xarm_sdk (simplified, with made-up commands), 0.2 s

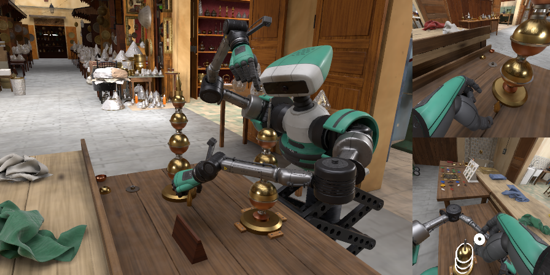R 414 94 464, -33 27 -91, 64 77 0, 10, tips 15 29 124, 15 65 125, 7 45 63, -10 43 56, -22 42 51. L 585 -47 90, -29 -49 -82, -86 50 1, 41, tips 15 -8 125, 15 -85 125, 7 -43 74, -10 -40 66, -22 -39 59. Base. Camera 950 877 578, -41 -87 -29, -91 42 2
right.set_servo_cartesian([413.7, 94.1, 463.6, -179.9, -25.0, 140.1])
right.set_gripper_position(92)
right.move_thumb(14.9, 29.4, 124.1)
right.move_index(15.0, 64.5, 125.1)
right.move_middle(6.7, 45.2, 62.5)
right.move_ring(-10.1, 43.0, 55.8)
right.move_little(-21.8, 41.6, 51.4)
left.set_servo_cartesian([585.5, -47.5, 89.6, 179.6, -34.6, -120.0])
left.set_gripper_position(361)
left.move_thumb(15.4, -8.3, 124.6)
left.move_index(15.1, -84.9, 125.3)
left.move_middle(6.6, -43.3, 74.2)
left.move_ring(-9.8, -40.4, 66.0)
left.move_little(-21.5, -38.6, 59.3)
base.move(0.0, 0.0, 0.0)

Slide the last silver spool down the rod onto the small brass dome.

right.set_servo_cartesian([396.5, 108.0, 461.1, -179.9, -25.0, 140.1])
right.set_gripper_position(0)
right.move_thumb(16.0, 40.8, 121.2)
right.move_index(16.4, 53.4, 122.0)
right.move_middle(6.6, 44.4, 63.1)
right.move_ring(-10.2, 43.3, 55.6)
right.move_little(-21.1, 40.7, 52.2)
left.set_servo_cartesian([585.3, -47.4, 89.6, 179.6, -34.6, -120.0])
left.set_gripper_position(360)
left.move_thumb(15.4, -8.4, 124.6)
left.move_index(15.1, -85.0, 125.3)
left.move_middle(6.6, -43.2, 73.6)
left.move_ring(-9.8, -40.5, 65.5)
left.move_little(-21.4, -38.3, 59.2)
base.move(0.1, 0.1, 0.0)
